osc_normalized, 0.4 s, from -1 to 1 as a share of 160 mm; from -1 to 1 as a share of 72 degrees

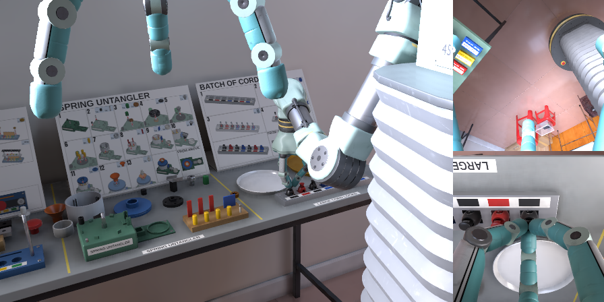R 228 -480 54, -1 0 -100, 97 -24 -1, 3, tips 0 -10 147, 8 5 146, -8 4 146. L 538 261 497, 0 0 -100, 0 -100 0, 142, tips 0 82 147, 71 -41 147, -71 -41 147. Base. Camera 536 581 553, -12 -93 -34, -99 15 -5

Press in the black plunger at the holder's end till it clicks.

[-0.004, 0.004, -0.063, 0.000, 0.000, 0.000, 0.96, 0.000, 0.000, 0.000, 0.000, 0.000, 0.000, 0.000, 0.000, 0.000, -0.001, 0.009, -0.001, 0.000, 0.000, 0.000, -1.00, 0.000, 0.000, 0.000, 0.000, 0.000, 0.000, 0.000, 0.000, 0.000, 0.000, 0.000, 0.000]
